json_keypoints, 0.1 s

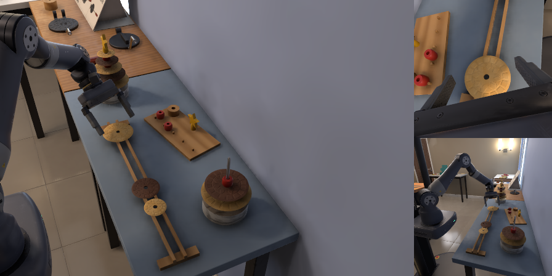R 445 313 942, 29 -65 -71, -91 -40 0, 108. Base. Camera 239 -704 1745, 35 68 -65, 90 -43 3
{"arm": {"points": [410.3, 390.7, 1026.9, 503.5, 339.2, 942.2, 386.1, 287.3, 941.8]}, "base": [0.0, 0.0, 0.000]}

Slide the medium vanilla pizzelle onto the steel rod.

{"arm": {"points": [411.1, 389.4, 1021.2, 504.4, 337.9, 936.5, 386.9, 286.0, 936.1]}, "base": [0.0, 0.2, 0.000]}
